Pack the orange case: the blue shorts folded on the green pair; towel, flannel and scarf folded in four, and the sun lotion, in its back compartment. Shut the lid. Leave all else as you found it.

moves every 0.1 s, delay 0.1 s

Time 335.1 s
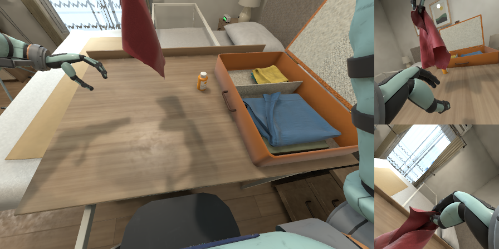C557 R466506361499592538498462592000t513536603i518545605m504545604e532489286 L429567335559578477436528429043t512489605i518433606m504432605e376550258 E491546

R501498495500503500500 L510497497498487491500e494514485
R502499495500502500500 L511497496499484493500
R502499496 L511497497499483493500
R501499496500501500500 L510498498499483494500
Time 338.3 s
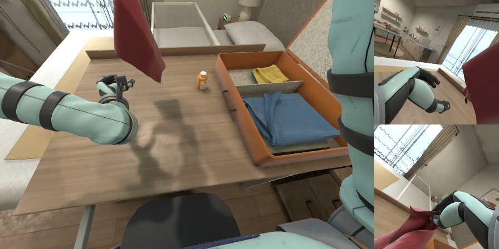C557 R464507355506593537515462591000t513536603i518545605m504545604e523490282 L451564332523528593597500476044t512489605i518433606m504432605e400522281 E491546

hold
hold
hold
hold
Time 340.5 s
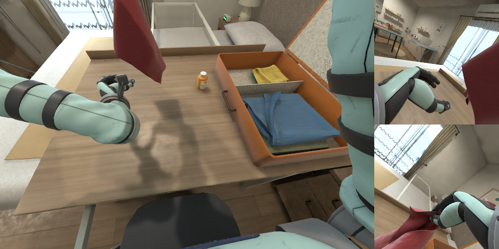C557 R464507355506593537515462591000t513536603i518545605m504545604e523490282 L451564333523528593597500477044t512489605i518433606m504432605e401522281 E491546

L506500514504499499500
L507500517506498499500t500499500i500501500
L508500518506498499500
L508499518505499499500
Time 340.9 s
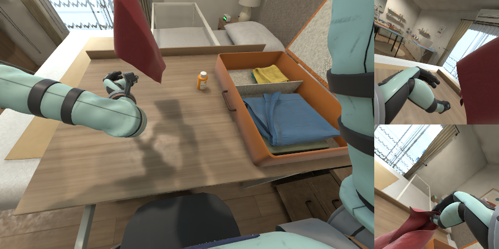C557 R464507355506593537515462591000t513536603i518545605m504545604e523490282 L453564340520521596598500479043t512488605i518433606m504433605e405526285 E491546

L508498518504499499500m500501500
L508497518503499499500i500501500
L508497518502499500500t500499500m500501500e509508506
L508496517502500500500
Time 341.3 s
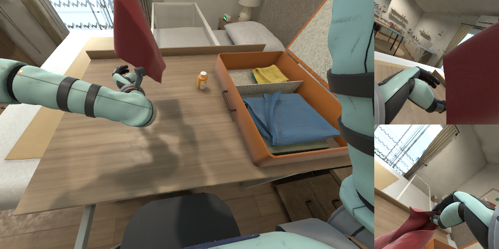C557 R464507355506593537515462591000t513536603i518545605m504545604e523490282 L456564349519515597598500481041t512488605i518434606m504434605e409529288 E491546

L507496513502500500500m500501500
L505497509502500500500
Le501509502
hold
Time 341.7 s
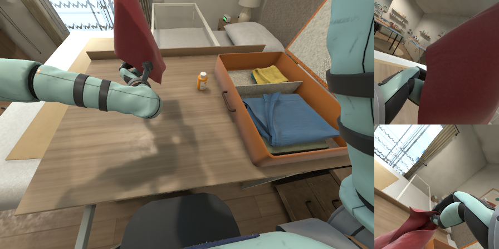C557 R464507356506593537515462591000t513536603i518545605m504545604e523490282 L458563355518513598598500482040t512487605i518434606m504435605e410532289 E491546

L501498499500500500500
L501498499
hold
hold
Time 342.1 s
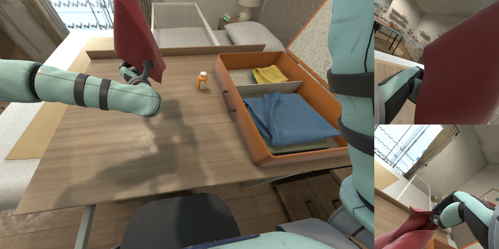C557 R464507355506593537515462591000t513536603i518545605m504545604e523490282 L458563354518513598598500482040t512487605i518434606m504435605e410532289 E491546

hold
hold
Lt500499500i500502500m500501500
L501498499t501494499i500505499m500502499
Lt500498500i500502500m500502500
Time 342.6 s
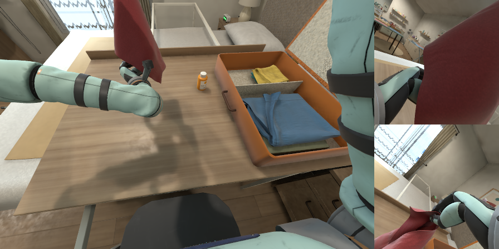C557 R464507355506593537515462591000t513536603i518545605m504545604e523490282 L458563354518513598598500482039t512487605i518435606m504435605e410532289 E491546

Lt500496500i500503500m500502500
L501498499t500493499i500505499m500504499
Lt500499500i500501500m500501500
L501498499t500495499i500504499m500502500
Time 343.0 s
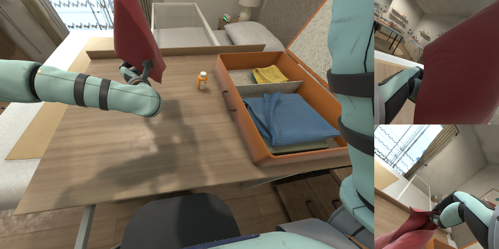C557 R464507355506593537515462591000t513536603i518545605m504545604e523490282 L458563355518513598598500482030t513482604i517440605m504438605e410532289 E491546

Lt500502501i500499501
L501498499t500501500i500500501m500500501
L501498500t500495500i500503500m500502500
Lt500499500i500502500m500501500
L501498499t500493499i500505499m500503499
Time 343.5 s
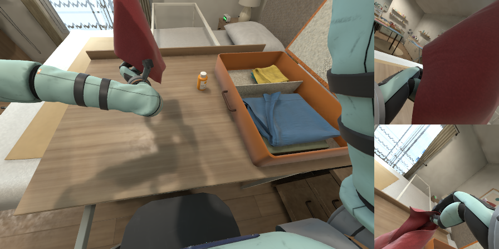C557 R464507355506593537515462591000t513536603i518545605m504545604e523490282 L458563355518513598598500482024t513478604i517443605m504440605e410532289 E491546

Lt500499500i500502500m500502500
Lm500501500
L501498499t500495499i500504499m500502500
Lt500501500i500501500m499500500
Lt500496499i500503499m500502499
L501498499t500501501i500500501m500502500
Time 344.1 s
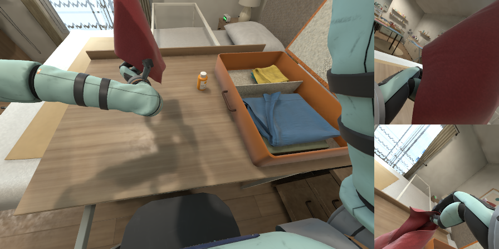C557 R464507355506593537515462591000t513536603i518545605m504545604e523490282 L458563355518513598598500482017t513475604i517447605m503443605e410532289 E491546

L501498500i500499500m500500501
Lt500495499i500504499m500502500
L502498499t500500501i501500500m500503500
Lt500496499i500503499m500502499
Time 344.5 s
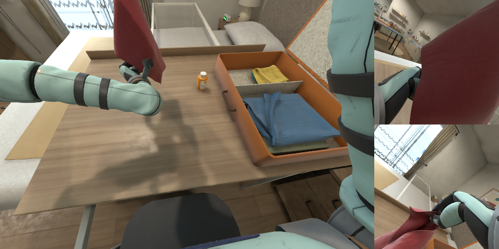C557 R464507355506593537515462591000t513536603i518545605m504545604e523490282 L458562355518513598598500482012t513472604i518449605m503445605e410532289 E491546

Lt500502501i500498501m500501501
Lt500497499i500501500m500501500
Lt501492498i500504499m500503499
L501498499t500501500i500500501m500501500
Lt500497500i500502500m500502500
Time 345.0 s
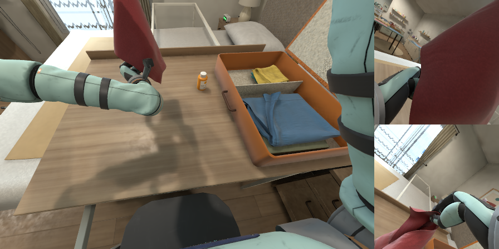C557 R464507355506593537515462591000t513536603i518545605m504545604e523490282 L459562355518513598598500482006t513468603i518450605m503448605e410532289 E491546

Lt500492497i500505498m500503499
Lt501486495i499509496m500505498
hold
L501498499m500503499
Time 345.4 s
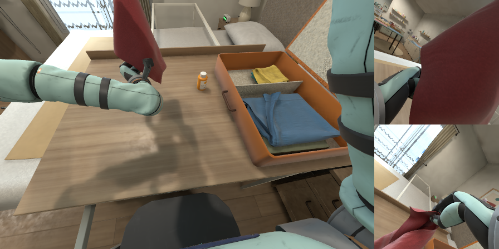C557 R464507355506593537515462591000t513536603i518545605m504545604e523490282 L458562355518513598598500482000t513463602i517454603m503452603e410532289 E491546

L501498500
Li500506498
hold
L501498499
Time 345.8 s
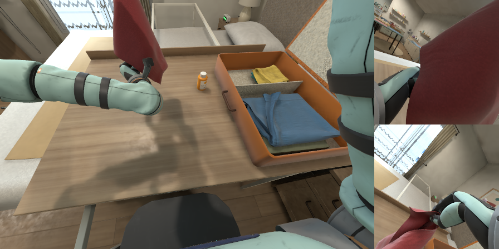C557 R464507355506593537515462591000t513536603i518545605m504545604e523490282 L458562356518513598598500482000t513462602i517453604m503453603e410532289 E491546

Lm500501500
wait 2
Lt501492497
Li500507498
hold
Lm500501500
Lm500502500
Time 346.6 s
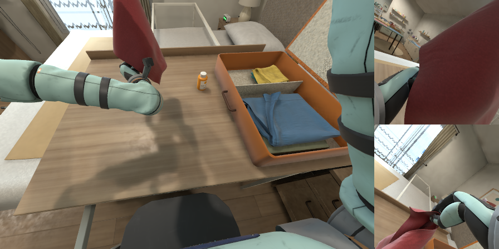C557 R464507355506593537515462591000t513536603i518545605m504545604e523490282 L458562356518513598598500482000t513462602i518454604m503454603e410532289 E491546

Li499507497
Lt501492497
hold
hold
R504500498 L496497498500503502500i500508497
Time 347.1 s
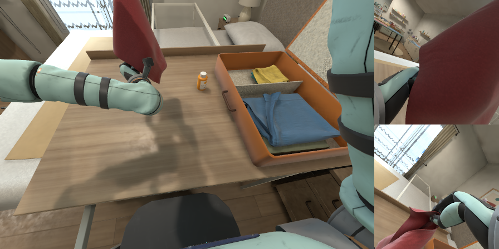C557 R464507355506593537515462591000t513536603i518545605m504545604e523490282 L458562356518513598598500482000t513462602i517454604m503454604e410532289 E491546

R506502498500498501500 L490495497500507504500
R507503497499497501500 L484494496500511505500t502491496
R508504497499497501500 L480493496500514507500m500502499
R508505497499496501500 L480492495500515508500
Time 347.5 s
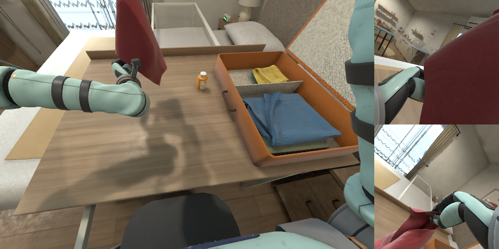C557 R466509355504593537512463592000t513536603i518545605m504545604e529487283 L452560355532515594594508467000t513462602i518454604m503454604e397534281 E491546

R509506497499496501500 L481493495500515508500e466497470
R510505497499497502500 L483492496500515507500t501492497
R510505497498497502500 L486492496500515507500
R509505497498496501500 L489492496500515508500
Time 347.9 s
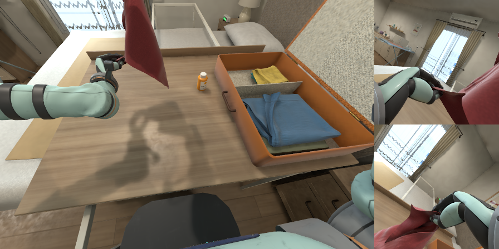C556 R470513354500594535508465593000t513536603i518545605m504545604e536485284 L445558353550520584583517447000t513461602i518454604m503454604e383533269 E491546

R508504498499496501500 L490492497500515508500
R508504498499497501500 L492491497500515508500
R508503497499497501500 L493491497500515508500
R508503496499497501500 L493491497500515508500
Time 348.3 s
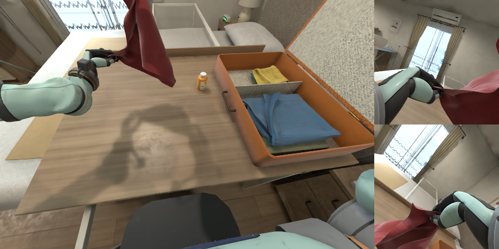C556 R472515354497594534504466594000t513537603i518545605m504545604e541485285 L441556352563526573569525432000t513461602i518454604m503454604e378531260 E491546

R508503497499497501500 L494491497500515508500t502492497
R508503498498497501500 L494491497500515508500
R508503498498497501500 L495492497500515508500e496494488
R508502498499497501500 L495492497500515508500e498495492
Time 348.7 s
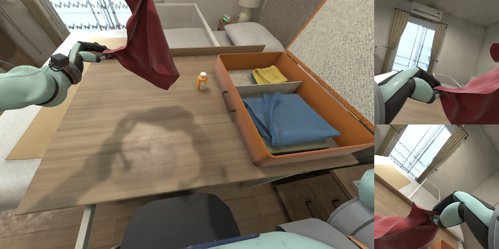C556 R475517353494595532500468595000t513537603i518544605m504545604e547485286 L438553351574534558548532419000t513461602i518454604m503454604e374529251 E491546

R508502497499497501500 L496490497500515508500e498499494
R508502497499497501500 L496490497500515508500e496507495
R507503497499497501500 L497491497499515508500
R507502497499497501500 L497491497499515508500
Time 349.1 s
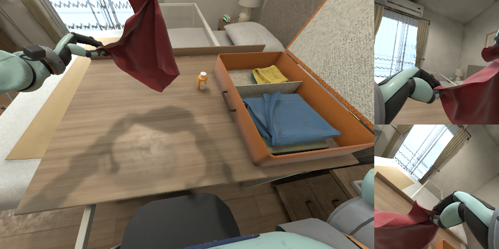C556 R478519352491595530496469595000t512537603i518544605m504545604e552485287 L436550349581544540524537410000t512460602i518454604m503453604e372528248 E491546

R507503497499497500500 L497491497500514508500m501503499
R507503497499497500500 L498490497500514508500
R507503497499497501500 L500489496500515507500e503522513
R507503497499497501500 L501489496500515507500e505521516
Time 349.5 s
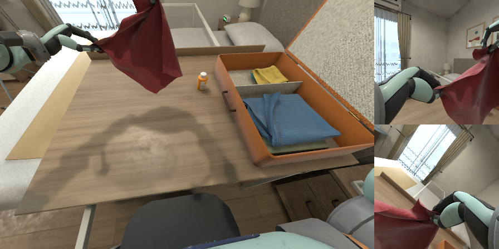C556 R480521351489595529491470595000t512537603i518544605m504545604e557485288 L434547348581554522500537407000t513460602i518454604m504453604e371537248 E491546

R507503497499497501500 L500489496500515508500e507514518
R507503496499497501500 L501488496500515508500e509509519
R507504496499497501500 L502488496500514508500e510506519
R506504495498497501500 L502487495500509510500e508498514
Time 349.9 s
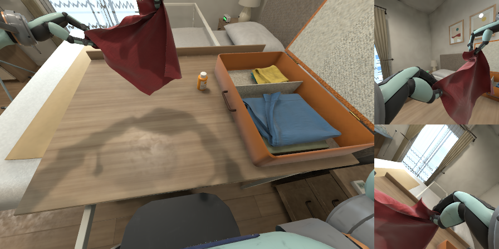C557 R482523350486595526487472595000t512537603i518544605m504545604e562486289 L434542346577564502473535410000t513460602i518454604m504453604e375544257 E491546

R506505495498496501500 L503486494500503512500e505489508
R507505494498496502500 L504485492500497514500
R506505493498496502500 L505484491500494515500
R506505494498496501500 L505482490500493515500
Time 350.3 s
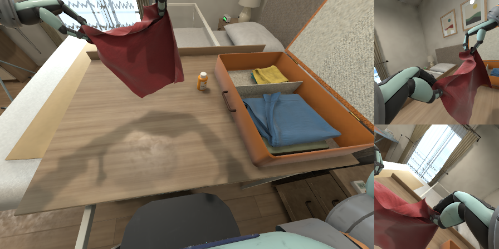C557 R484526348483596523483474595000t512537603i518544605m504545604e566487289 L434538343564577502467529410000t513460602i518454604m504453604e375539258 E491546

R506507494498496501500 L504482489500493515500
R506508493498496501500 L504481489500493515500
R506507493498496502500 L504480489500493515500
R506507493497496502500 L505480489500493515500
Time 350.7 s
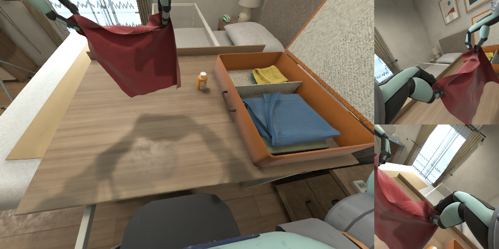C557 R486530345480596519477477594000t512537603i518544605m504545604e572490290 L435530339542590508472522406000t513460602i518454604m504453604e376526255 E491546

R506508492497496501500 L505481488500493515500
R505506493498497501500 L504484490501494512500
R503503495499498501500 L503488493501496508500
R501501498 L501493496
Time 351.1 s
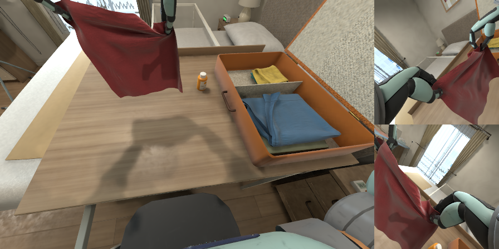C556 R488533343477596515473479594000t512537603i518544605m504545604e576492291 L435524336525596512477518404000t513460602i518454605m504453604e378519255 E491546

R501500499
hold
hold
hold
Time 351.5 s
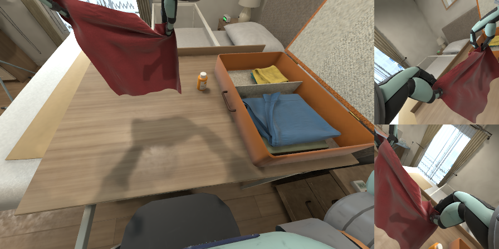C557 R488533343477596515472479594000t512537603i518544605m504545604e576492291 L435524335524596512477518404000t513460602i518454605m504453604e379519255 E491546

hold
hold
hold
hold
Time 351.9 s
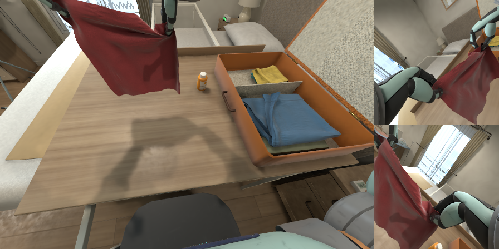C556 R488533343477596515473479594000t512537603i518544605m504545604e576492291 L435524335524596512477518404000t513460602i518454605m504453604e379519255 E491546

hold
hold
hold
hold
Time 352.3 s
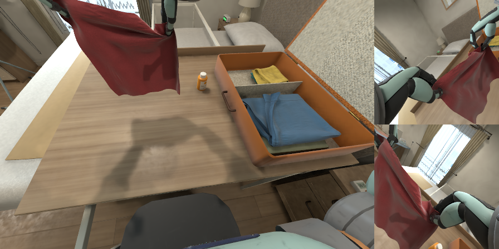C556 R488533343477596515473479594000t512537603i518544605m504545604e576492291 L435524335524596512477518404000t513460602i518454605m504453604e379519255 E491546

hold
hold
R504501493e503497496 L504499493
R508503486 L508501486500500501500
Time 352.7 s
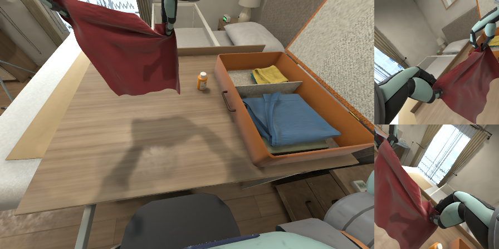C557 R488533342477596515473479594000t512537603i518544605m504545604e576492291 L436524335524596512477518404000t513460602i518454605m504453604e379519255 E491546

R511504479499500500500 L511502479499500501500
R514506475 L514504475
R515509474499500499500 L515506474
R515512476498500499500 L515508475499500500500
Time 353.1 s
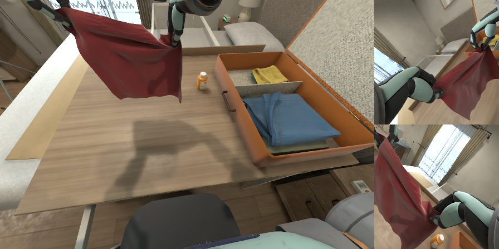C556 R493537332477596514473480594000t512537603i518544605m504545604e582490286 L441527325523597511477517404000t513460602i518454605m504453604e376518250 E491546

R515514478498500499500 L515510477
R515516480498500499500 L515512480
R515519483497500499500 L515516483498500500500
R514522486 L514518486
